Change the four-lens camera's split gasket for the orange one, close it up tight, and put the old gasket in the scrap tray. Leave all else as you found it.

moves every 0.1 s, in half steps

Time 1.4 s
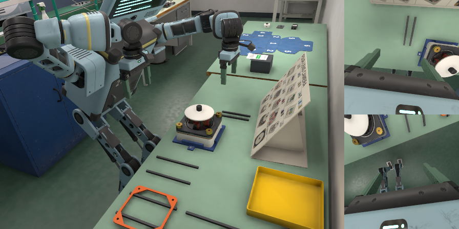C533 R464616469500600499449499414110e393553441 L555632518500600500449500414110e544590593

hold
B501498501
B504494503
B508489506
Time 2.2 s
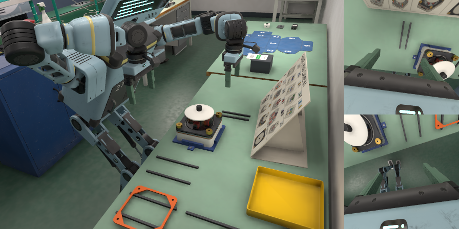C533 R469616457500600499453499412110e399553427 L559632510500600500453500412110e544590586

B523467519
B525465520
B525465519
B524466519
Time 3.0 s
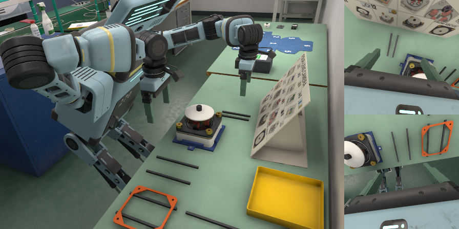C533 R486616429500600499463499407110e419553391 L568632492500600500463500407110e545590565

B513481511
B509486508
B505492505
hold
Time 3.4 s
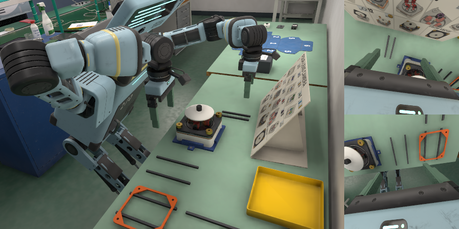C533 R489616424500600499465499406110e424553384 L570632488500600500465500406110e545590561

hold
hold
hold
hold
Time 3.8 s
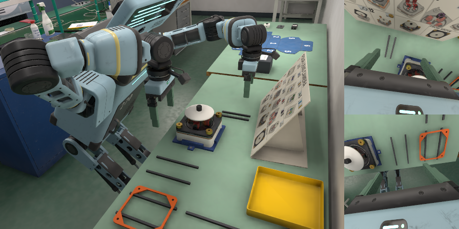C533 R488616425500600499465499406110e424553384 L570632489500600500465500406110e545590561

hold
R498500499500502500500
R499498494500504500500
R498496489501508498500
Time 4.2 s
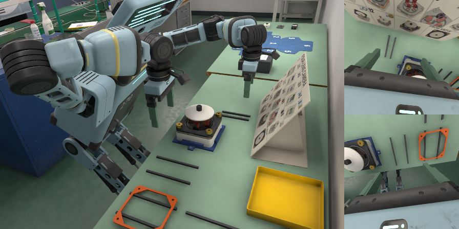C533 R488616424500600499463499407110e424553384 L570632489500600500465500406110e545590561

R495496485502512497500
R493494481502514497500
R491494477502518497500e472504496
R490494472503522495500e464506496
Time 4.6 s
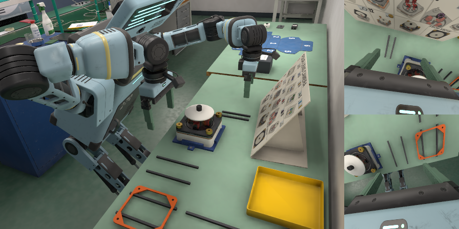C533 R487615419503600501452502412110e419555382 L570632489500600500465500406110e545590561

R488492471503524495500e462512492
R485492469503528495500e459518490
R484494466506530494500e456522488
R481496466509532494500e454528487
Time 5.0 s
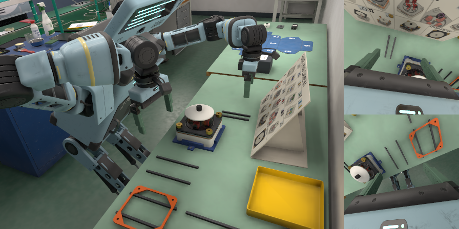C533 R483613412508600504435508425110e410558380 L570632489500600500465500406110e545590561

R481498466510534495500e454532487
R480500468512534493500e454538487
R479502470513536494500e455544485
R480506472515536495500e458548484
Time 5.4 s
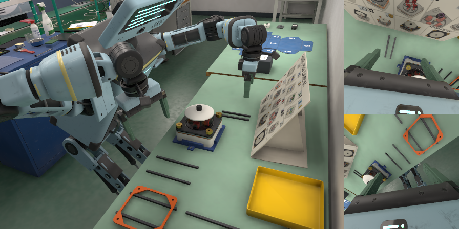C533 R479614406514598511418518446110e399567376 L570632489500600500465500406110e545590561

R482510476518534495500e463554483
R486512481519534496500e469558482
R489516488523532498500e476562482
R493518493524530499500e482564484
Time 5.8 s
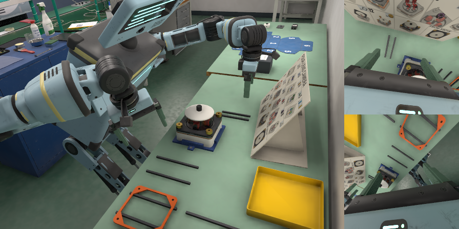C533 R476617402521595523408527472110e392580372 L570632489500600500465500406110e545590561

R497520501523528501500e490568482
R503520507523526501500
R506520513524522504500e509566482
R510520521523520505500e518570480
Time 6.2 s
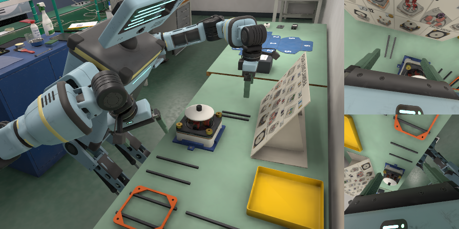C533 R477621404525590535404528496110e392595368 L570632489500600500465500406110e545590561

R516520527523516505500e532564480
R520518535522512507500e538562482
R521514540519510510500e550554485 Le498498499
R523512546517508511500e561546487
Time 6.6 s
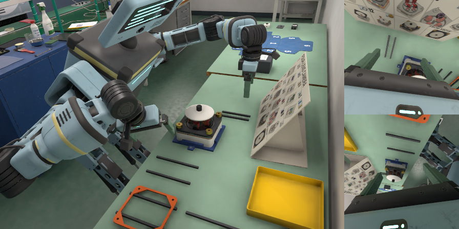C533 R481624412524585546403522509110e400609365 L570632489500600500465500406110e545590561

R525508550512504510500e563538488
R523506553508502513500e570528491
R522502555506502513500e577518495
R520502556503500514500e578508498
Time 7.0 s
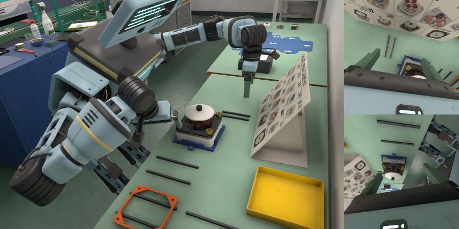C533 R486626424516585551401512512110e416615363 L570632489500600500465500406110e545590561

R518502557498500513500e578500501
R514500555494500513500e574488503
R511500553491500513500e572480507
R509500549490500512500e570476510
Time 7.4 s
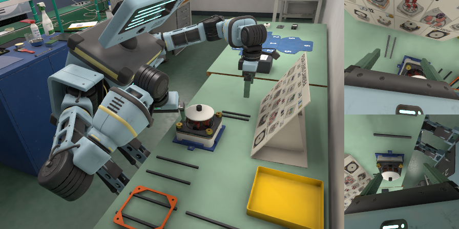C533 R489626436507588546401502511110e433613364 L570632489500600500465500406110e545590561

R506502545486500510500e565466514
R505502539482502510500e561464513
R503502535482502510500e559458519
R501504532480504508500e553456521
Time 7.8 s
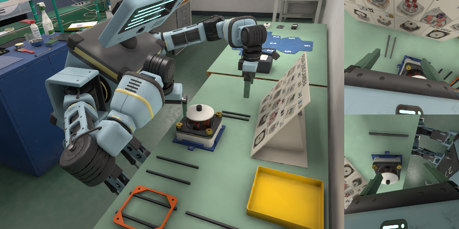C533 R490626445501594534401496513110e447605367 L570632489500600500465500406110e545590561

R501502527480504506500e548454522
R500504522481504504500e541458522 Le500502500
R499504516481506504500e532456521
R498504513480506501500e531460522
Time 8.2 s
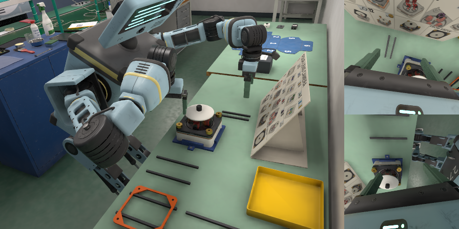C533 R490627449499598521402495517110e456596372 L570632489500600500465500406110e545590561

R500502512481506500500e526460522
R500504507483506501500e522464521
R499502504486504500500
R501502503487504501500e515474517
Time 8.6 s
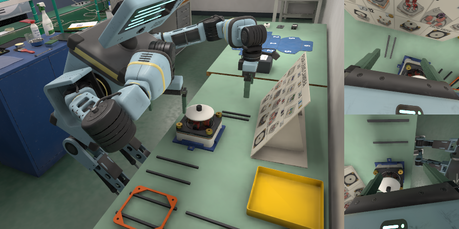C533 R490628451500600507402498521110e461588376 L570632489500600500465500406110e545590561

R499502502488504500500
R499502502491504499500e505478510
R500500500493502500500
R500500500
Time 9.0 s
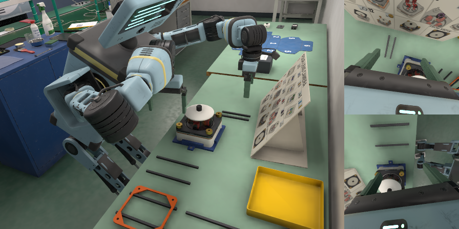C533 R490628451500600500403500524110e463583379 L570632489500600500465500406110e545590561

hold
hold
R504502501500528500460 L494500501500528500460
R512506500502558501460 L489502502498560499460
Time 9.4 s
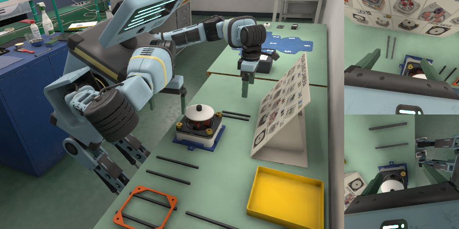C533 R491629451500600500407500538098e463583379 L569632489500600499452500413102e545590561

R522510503503580502460e498488503 L478504505498588499460
R534514503503596502460e499486504 L466506504498604499460
R546518504502604504460e510490511 L452508507497612498460e502508525
R554524505504606505468e517496514 L444510509498614496465e500510529
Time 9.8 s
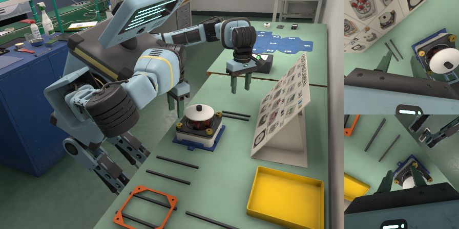C533 R499632452498600503456496590041e464581381 L561633490501600497404500472044e546593565

R561526506504606505500e521496516 L440510511498614496500e500512526
R563528506501606506500e525494521 L436512511498614496500e505514522
R564528504502606508500 L433512511499614494500e501514520
R563526506502604508500 L433510511499614494500e502514516
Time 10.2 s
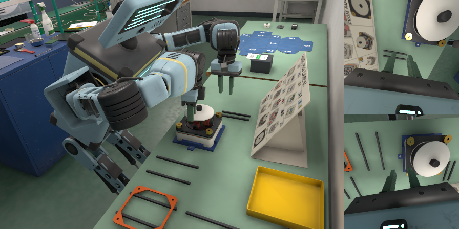C533 R513638453497600507534495594030e469580385 L547636493502600495417505555031e546595571

R562526504502604508500 L433510511502614494500e503512514
R557526504501606510500 L433512511500612493500e499514509
R547522505501606510500 L433512511500614493500e501514503
R538516504501602510500 L435512512500614493500e501512503
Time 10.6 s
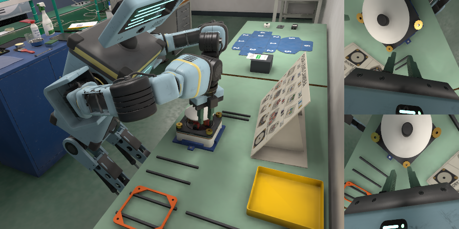C533 R524644454496599510591499542030e475579390 L532638495503600493488508599031e546598573

R525510502501582510500 L435512512501612491500e502512501
R513506502500560507500 L435510512501612491500e502514494
R506502502499536504500 L437510509501614491500e502512489
R504500501499516502500 L441512509501614491500e502512489
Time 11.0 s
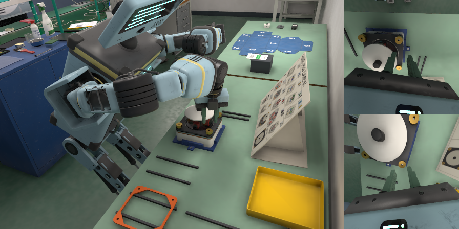C533 R527645454496599511600504503030e476578393 L518641497504600491568504574031e546601572

R502500501500506500500 L452516507500614488500e502518489
R500500500 L465518506500608488500e501516491
L481514504501588491500
L493512500502566494500
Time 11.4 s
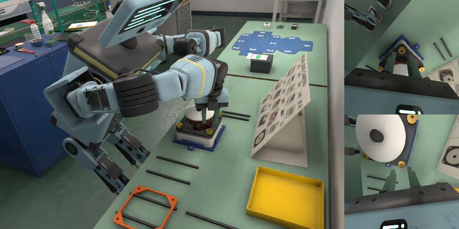C533 R527645454496599511600504502030e476578393 L511644498504599489600497509031e547604570

L498506499501540496500
L500504500499518497500
L500502500500506500500
L500500500
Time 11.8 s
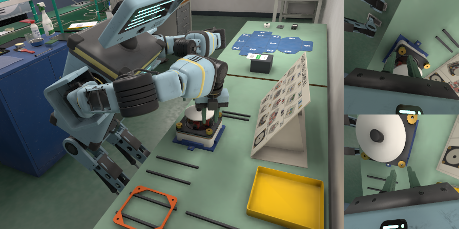C533 R527645454496599511600504502030e476578393 L511645498504599489600495496031e547606570

L500500500500500500500
hold
hold
R500508500500506500500 L501512498500502500500
R499516502499512502500 L502526497500504500500
